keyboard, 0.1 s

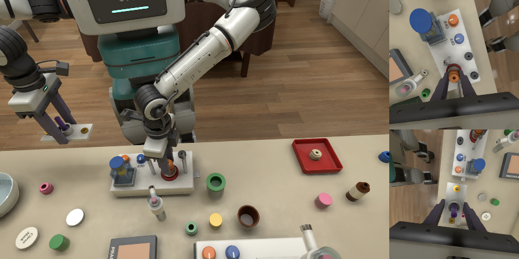R -386 455 399, 0 100 0, 2 0 -100, 57. L -105 568 348, 0 100 0, 18 0 98, 32. Base. Camera 663, -3 76 65, 100 4 0

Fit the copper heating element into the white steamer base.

R> x6 L> f3 x32
